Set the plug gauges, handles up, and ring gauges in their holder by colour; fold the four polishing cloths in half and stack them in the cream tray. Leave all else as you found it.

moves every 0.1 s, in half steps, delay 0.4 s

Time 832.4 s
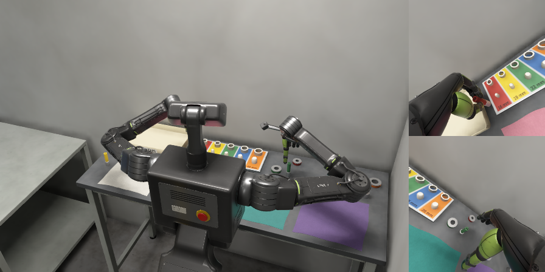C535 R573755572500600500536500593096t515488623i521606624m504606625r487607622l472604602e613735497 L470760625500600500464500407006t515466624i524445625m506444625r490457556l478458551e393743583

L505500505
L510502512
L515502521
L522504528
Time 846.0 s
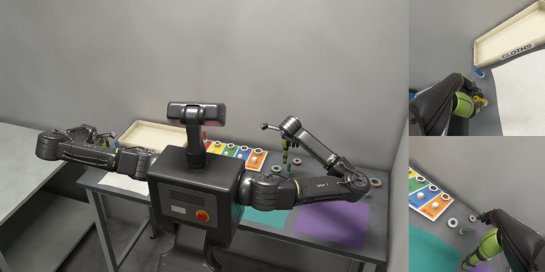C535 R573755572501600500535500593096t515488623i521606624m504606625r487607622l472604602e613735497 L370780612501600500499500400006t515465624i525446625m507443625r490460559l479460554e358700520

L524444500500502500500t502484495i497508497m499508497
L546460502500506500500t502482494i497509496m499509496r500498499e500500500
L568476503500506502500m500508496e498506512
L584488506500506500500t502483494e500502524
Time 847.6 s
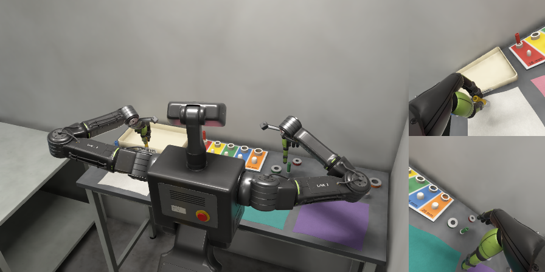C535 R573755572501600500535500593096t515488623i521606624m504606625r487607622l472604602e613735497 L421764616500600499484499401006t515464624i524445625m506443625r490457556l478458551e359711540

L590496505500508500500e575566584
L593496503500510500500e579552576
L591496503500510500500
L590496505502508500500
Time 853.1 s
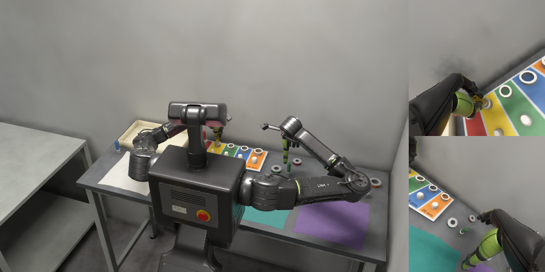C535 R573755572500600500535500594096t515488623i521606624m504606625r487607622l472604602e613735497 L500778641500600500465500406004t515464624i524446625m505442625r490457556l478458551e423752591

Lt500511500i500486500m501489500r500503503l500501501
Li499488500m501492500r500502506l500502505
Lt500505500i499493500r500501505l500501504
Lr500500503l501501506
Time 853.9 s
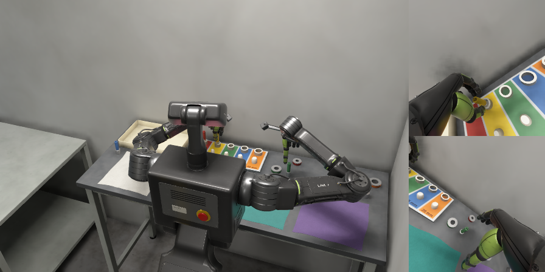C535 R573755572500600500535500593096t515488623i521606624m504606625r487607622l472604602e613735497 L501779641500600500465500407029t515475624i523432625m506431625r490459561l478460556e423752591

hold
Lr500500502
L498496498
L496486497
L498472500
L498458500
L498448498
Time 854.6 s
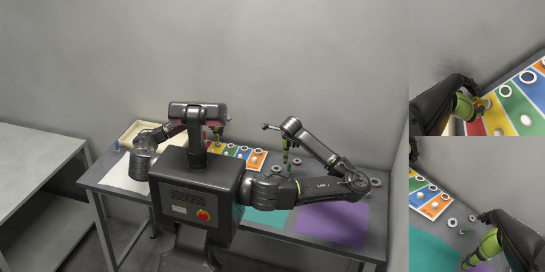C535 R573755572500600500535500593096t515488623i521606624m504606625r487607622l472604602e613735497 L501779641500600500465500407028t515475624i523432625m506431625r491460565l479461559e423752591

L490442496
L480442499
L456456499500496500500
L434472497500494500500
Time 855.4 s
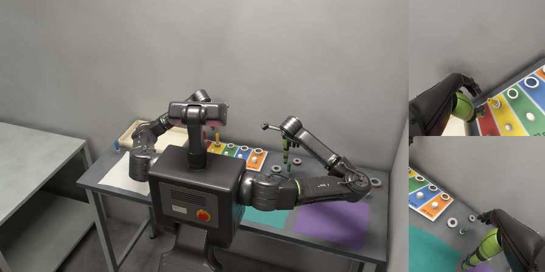C535 R573755572500600500535500594096t515488623i521606624m504606625r487607622l472604602e613735497 L496762641500600500466500406028t515475624i523432625m506431625r491460566l479461559e422745594

L410498495500492500500i500499500
L410500495500492502500
L409498497500494502500
L409498497500494500500
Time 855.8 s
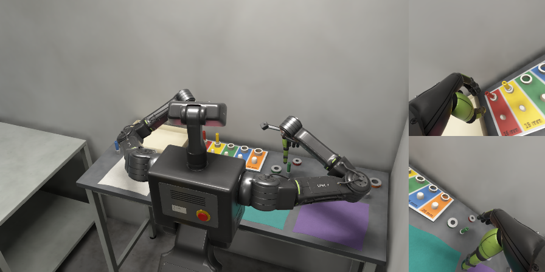C535 R573755572500600500535500594096t515488623i521606624m504606625r487607622l472604602e613735497 L474761640500600500472500404036t515479624i523427625m506428626r491460566l479461559e402744587

L410498495500492500500
L410498495498492500500
L410498495498492500500
L410498495500492500500
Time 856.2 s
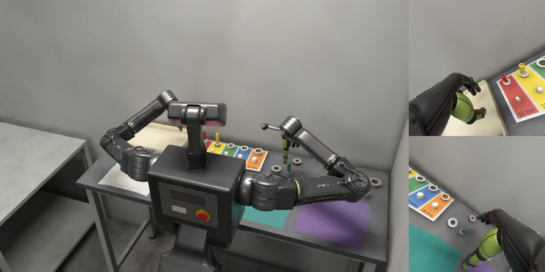C535 R573755572500600500535500593096t515488623i521606624m504606625r487607622l472604602e613735497 L457761639499600500476500403038t515479624i523427625m506427626r491460566l479461559e390743581

L410498495500494500500
L412498495500494500500
L412498495500492500500
L410498495500492500500
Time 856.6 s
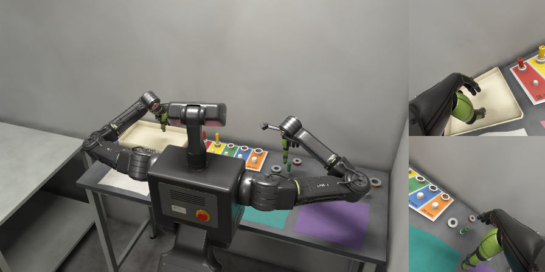C535 R573755572500600500535500593096t515488623i521606624m504606625r487607622l472604602e613735497 L435761638500600499483499402038t515479624i523427625m506427626r491460566l479461559e373737567

L409496497500492500500
L412496495500492500500
L412498495500494500500e482450450
L414504494500494500500e489460460
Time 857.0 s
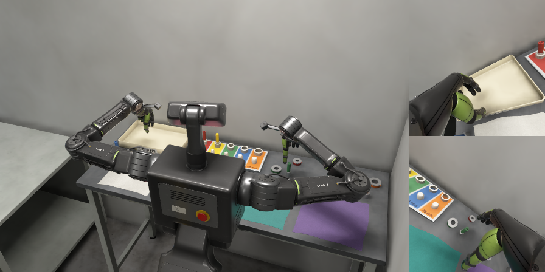C535 R573755572500600500535500593096t515488623i521606624m504606625r487607622l472604602e613735497 L417761638500600499487499401038t515479624i523427625m506427626r491460566l479461559e365729557

L422512493502492500500
L432522493
L446528493500496500500
L459528493500496500500
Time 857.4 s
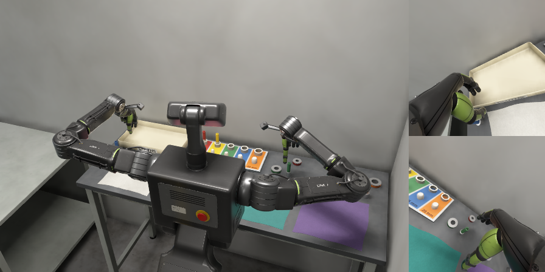C535 R573755572501600500535500593096t515488623i521606624m504606625r487607622l472604602e613735497 L397761637500600499492499400038t515479624i523427625m506427626r491460566l479461559e360716546

L471522493500496502500
L481514495
L490506496500498500500
hold
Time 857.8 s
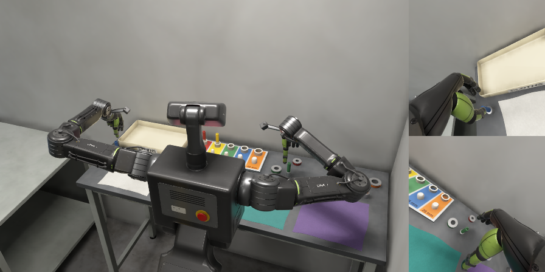C535 R573755572501600500535500594096t515488623i521606624m504606625r487607622l472604602e613735497 L381767636500600500497500400038t515479624i523427625m506427626r491460566l479461559e359710539

hold
hold
hold
hold
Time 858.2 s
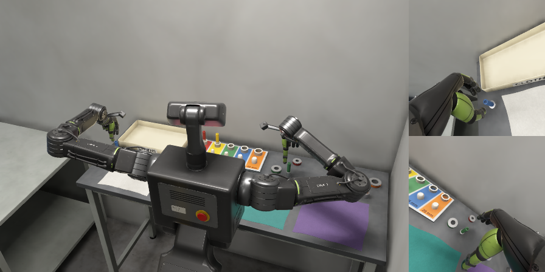C535 R573755572501600500535500593096t515488623i521606624m504606625r487607622l472604602e613735497 L377770635500600500499500400038t515479624i523427625m506427626r491460566l479461559e359709538

L507498497
hold
L504496499
L502496498
hold
Lt500497500i500503500m500503500
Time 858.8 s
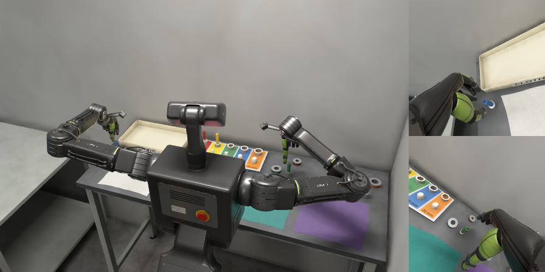C535 R573755572501600500535500593096t515488623i521606624m504606625r487607622l472604602e613735497 L378770635500600500499500400038t515479624i523427625m506427626r491460566l479461559e359709538

L500500498t500496499i500501500m500502499
L500506498t500498500i500502500m500502500
L502512498t500496500i500502500m500502500
L502518498t500500501m500501500
L502524498t500495499i500502499m500503499
L502528498t500501500i501500500m501500500
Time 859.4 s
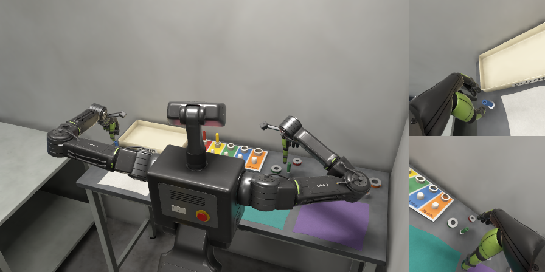C535 R573755572501600500535500593096t515488623i521606624m504606625r487607622l472604602e613735497 L378771635500600500499500400032t515476624i523429625m506429625r491460566l479461559e359710538

L502526498i500499500
L500522498
L500518498m500499500
L502512498
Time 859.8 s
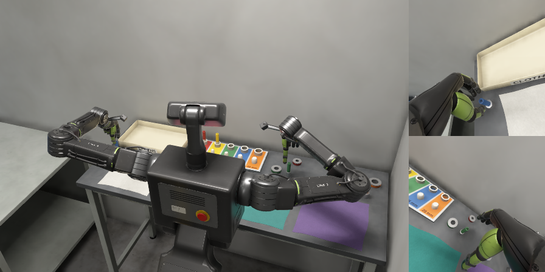C535 R573755572501600500535500593096t515488623i521606624m504606625r487607622l472604602e613735497 L378775635500600499499500400027t515474624i523431625m506432625r491460566l479461559e359710539

hold
hold
hold
hold
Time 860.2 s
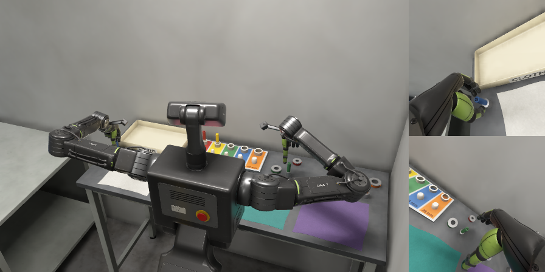C535 R573755572501600500535500593096t515488623i521606624m504606625r487607622l472604602e613735497 L378780635500600500499500400031t515476624i523430625m507430625r491460566l479461559e359711540

hold
L498496498
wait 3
Lt500495500i500504500m500505500
hold
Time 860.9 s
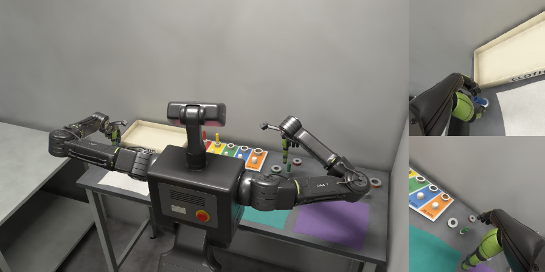C535 R573755572501600500535500593096t515488623i521606624m504606625r487607622l472604602e613735497 L378781635500600500499500400031t515476624i523430625m507430625r491460566l479461559e359711540

L503498496m500505500
Lt500496500i500504500m500505500
Lt500496500m500505500
Li500504500m500505500
Lt500496500i500504500m500505500
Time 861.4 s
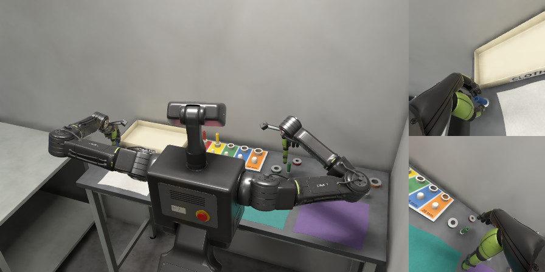C535 R573755572501600500535500593096t515488623i521606624m504606625r487607622l472604602e613735497 L378781635500600500499500400022t515471624i523434625m507435625r491460566l479461559e359711540

Lt500496500i500504500m500505500
Lt500496500i500504500m500505500
Lt500501500i500504500m499500500
Li500504500
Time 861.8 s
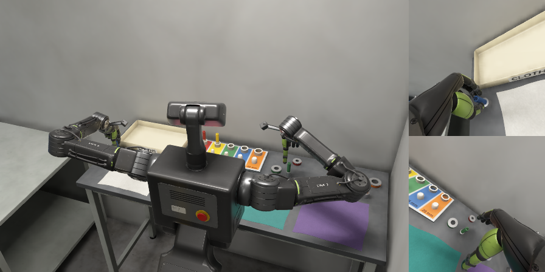C535 R573755572501600500535500593096t515488623i521606624m504606625r487607622l472604602e613735497 L378781635500600500499500400014t515468624i523437625m507440625r491460566l479461559e359711540

Lt500497499i500500499m500502499
Lt500490497i500501499m500506498r499500499l500500499
Lt501489497i499502499r500500497l501500497
Lt501489497i499504499m500506498r500500497
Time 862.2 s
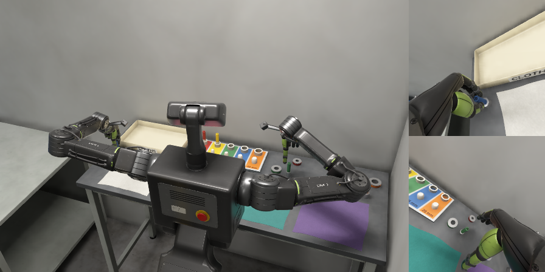C535 R573755572501600500535500593096t515488623i521606624m504606625r487607622l472604602e613735497 L378781635500600500499500400010t515467625i524442625m506443626r491460566l479461559e359711540

Lt501488497i499505499r500500497
Lm500507497r500500497l500500498
Li499505498l500500498
Lr500500497l500500498
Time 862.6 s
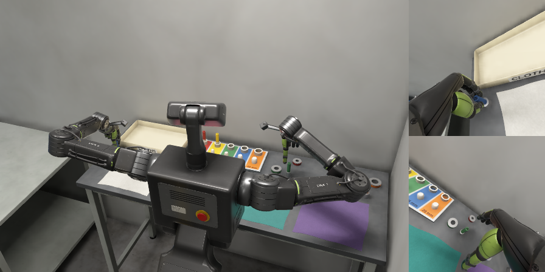C535 R573755572501600500535500593096t515488623i521606624m504606625r487607622l472604602e613735497 L378781635500600500499500400007t515465624i524442625m506444626r490460563l479461557e359711540

L500492498r500500497l500499498
L500482498
L502468498t500488496r500499498l500499498
L502454498
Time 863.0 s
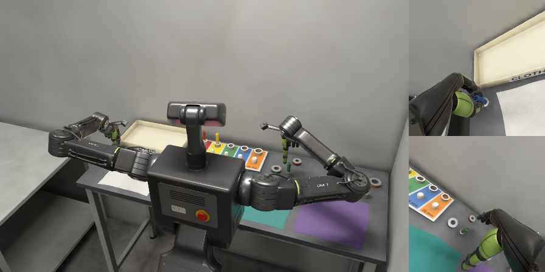C535 R573755572501600500535500593096t515488623i521606624m504606625r487607622l472604602e613735497 L378781635500600500499500400007t516465625i524442625m507444626r490460561l479461555e359711540

L505442497i499506498m499508496l500499498
L509438495t500486495r499499499
L523442494502502500500t501484494i499507497m499509495
L550458490502506500500t501483494i498508497r499499499
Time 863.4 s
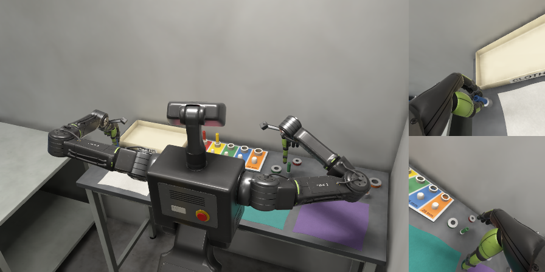C535 R573755572501600500535500594096t515488623i521606624m504606625r487607622l472604602e613735497 L378777635500600500499500400007t516465624i524442625m507444626r491459558l479459553e359711540

L571476486500508500500m499510495r500499499
L584490484500510500500
L590496483500510500500
L592498483500510500500
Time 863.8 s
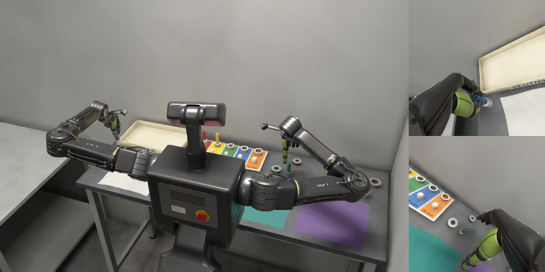C535 R573755572501600500535500593096t515488623i521606624m504606625r487607622l472604602e613735497 L381765634500600501498500400006t516464624i524442625m507444625r490458557l478459551e359709538

L592498483500510500500
L590496481500510500500
L590496481500510500500
L592496483500510500500
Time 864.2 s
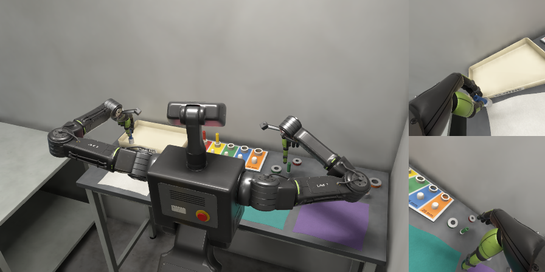C535 R573755572501600500535500593096t515488623i521606624m504606625r487607622l472604602e613735497 L400763631500600500491500400006t516464624i523442625m506444625r490458556l478459551e359711540

L592496483500510500500
L590496483500510500500t500484494r500499500
L590498483500510500500
L590498481500510500500e552554563
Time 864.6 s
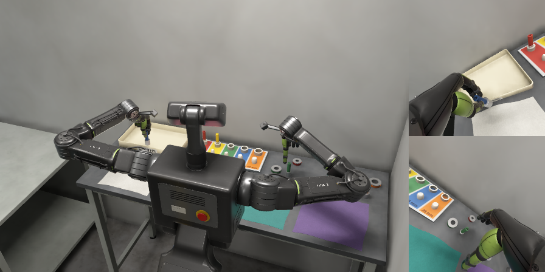C535 R573755572501600500535500593096t515488623i521606624m504606625r487607622l472604602e613735497 L422763627500600500482500402006t516464624i523442625m506444625r490458556l478459551e362723551

L590498481500510500500e559546562
L592496481500510500500e563542561
L592496481500510500500
L590498483500510500500
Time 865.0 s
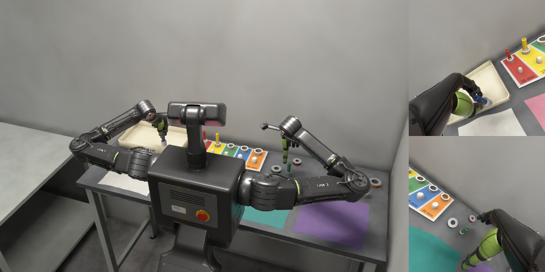C535 R573755572501600500535500593096t515488623i521606624m504606625r487607622l472604602e613735498 L442764624500600500475500403006t516464624i523442625m506444625r490457556l478458551e372737565

L590498483500510500500
L590496483500510500500t499484495
L590496481500510498500
L588498480500510498500
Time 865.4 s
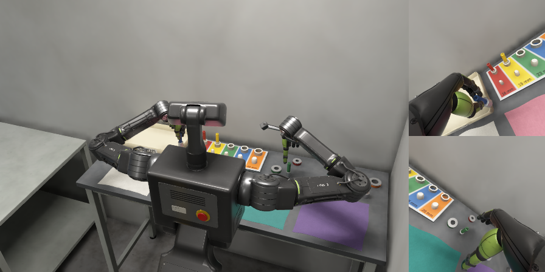C535 R573755572501600500535500593096t515488623i521606624m504606625r487607622l472604602e613735497 L462764621499600500468500405006t516464624i523442625m506444625r490457556l478458551e387745578

L588498482500510500500
L590498483502508500500
L588498482502508500500
L587498486500510498500
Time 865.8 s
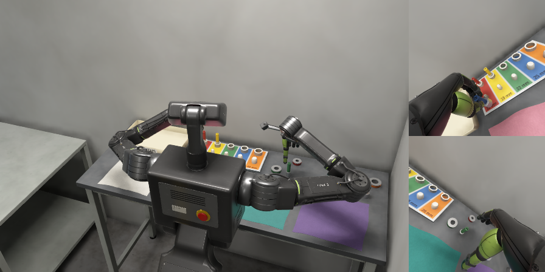C535 R573755572501600500535500593096t515488623i521606624m504606625r487607622l472604602e613735497 L482764617500600500461500408006t516464625i523442625m506444625r490457556l478458551e404749587

L586498496500510498500
L581498514500506500500
L578500529500504500500e567482509
L576502541500504498500
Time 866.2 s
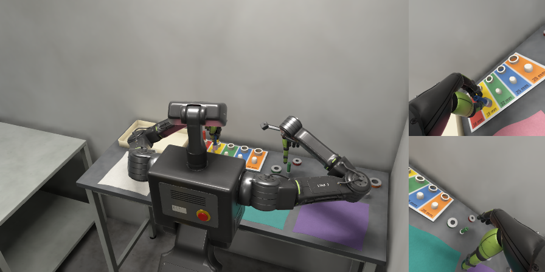C535 R573755572501600500535500593096t515488623i521606624m504606625r487607622l472604602e613735497 L500764615499600500455500411006t516464625i523442625m506444625r490457556l478458551e418750591

L573502547500504498500
L566502543
L553508535502502498500
L531520521
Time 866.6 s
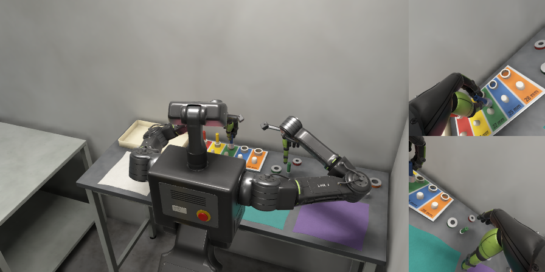C535 R573755572500600500535500593096t515488623i521606624m504606625r487607622l472604602e613735497 L518765619499600500451499413006t516464625i523442625m506444625r490457556l478458551e435748594

L512530510
L501530504t498484494i499507498
L496520501
L496510499
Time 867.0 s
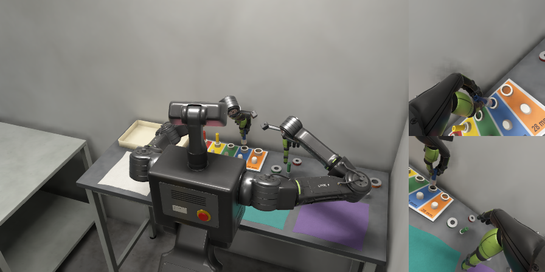C535 R573755572500600500535500593096t515488623i521606624m504606625r487607622l472604602e613735497 L532767628499600500449499414006t516464625i523442625m506444625r490457556l478458551e448745594

hold
hold
hold
hold
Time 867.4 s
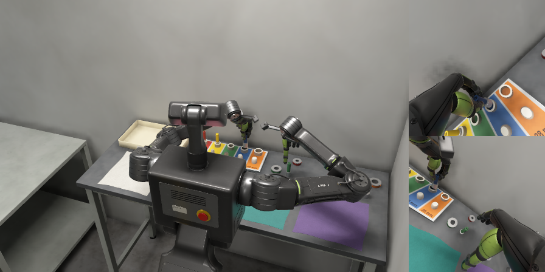C535 R573755572500600500535500594096t515488623i521606624m504606625r487607622l472604602e613735497 L533773629499600500449500414006t515464624i524442625m506444625r490457556l478458551e449748592

hold
L494496499
L492498501
L494498499
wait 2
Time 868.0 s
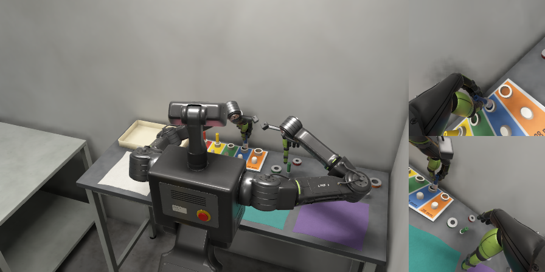C535 R573755572500600500535500593096t515488623i521606624m504606625r487607622l472604602e613735497 L533773629500600501449500414006t515464624i524442625m506444625r490457556l478458551e449748592

hold
L496500499
L494502499
L492504499
L494506497
L496506497
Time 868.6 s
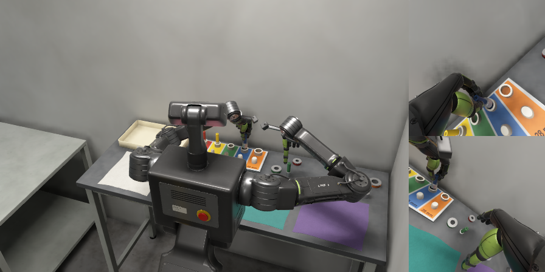C535 R573755572500600500535500594096t515488623i521606624m504606625r487607622l472604602e613735497 L532773629500600501449500414006t515464624i524442625m506444625r490457556l478458551e448748592

L498506500
L498506500
L498506500
L498504500
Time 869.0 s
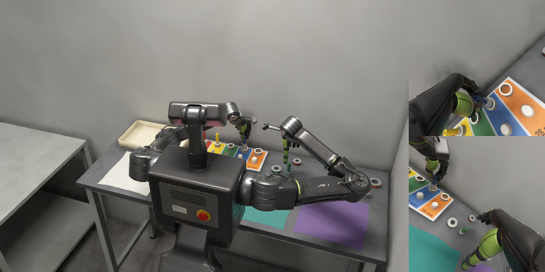C535 R573755572500600500535500593096t515488623i521606624m504606625r487607622l472604602e613735497 L532775629500600501449500414006t515464624i524442625m506444625r490457556l478458551e447749592

L496504497
L496504497
L498506500
L498506500
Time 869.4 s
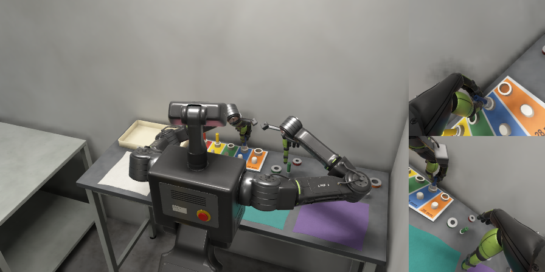C535 R573755572500600500535500593096t515488623i521606624m504606625r487607622l472604602e613735497 L532777629499600500449500414006t515464624i524442625m506444625r490457556l478458551e447750592

L498506498
L496506499
L498496500
L496496499
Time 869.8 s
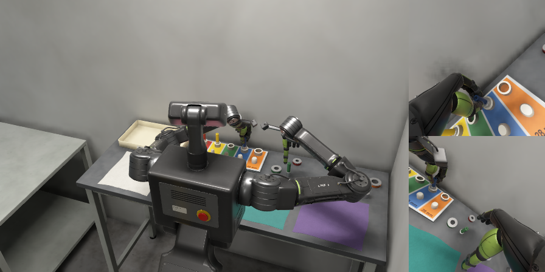C535 R573755572500600500535500593096t515488623i521606624m504606625r487607622l472604602e613735497 L532778629500600501449500414006t515464624i524442625m506444625r490457556l478458551e447751592

Lt500485495
hold
hold
hold
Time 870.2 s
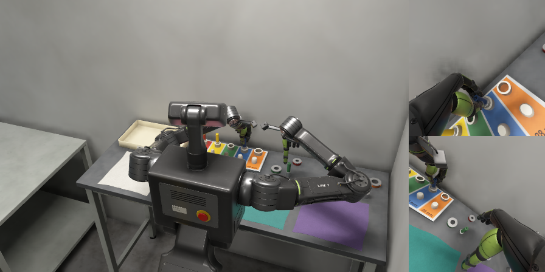C535 R573755572500600500535500593096t515488623i521606624m504606625r487607622l472604602e613735497 L532778629500600501449500414006t515464624i524442625m506444625r490457556l478458551e447751592

Lt500488496i499505498m500508496
Lt500496499i500502500m500503499
Lt500501500i500499500m500499500
Lt500503500i500497500m500497500
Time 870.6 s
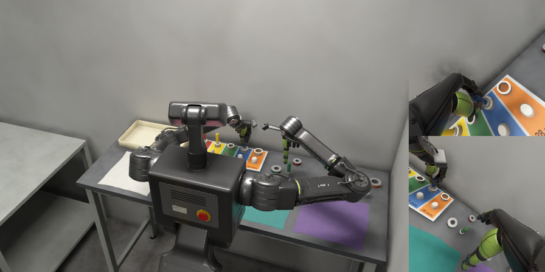C535 R573755572500600500535500594096t515488623i521606624m504606625r487607622l472604602e613735497 L532778629500600501449500414006t515464624i524442625m506444625r490457556l478458551e447751592

Lt500504500i500495500m500495500
Lt500510500i500488500m500487500r500502503l500500503
Lt500508500i500493500m500490500r500501503l500501503
Lt500505500r500502507l501502506
Lr500500504l500501503
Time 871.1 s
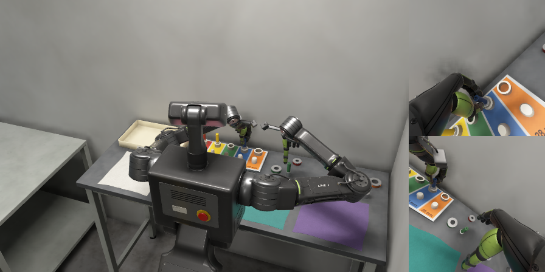C535 R573755572500600500535500594096t515488623i521606624m504606625r487607622l472604602e613735497 L532778629500600501449500414011t515467625i524440625m506442626r490457556l478458551e447751592

Lr500500504l500500503
Lr500500502l500500502
Lr500500502
hold
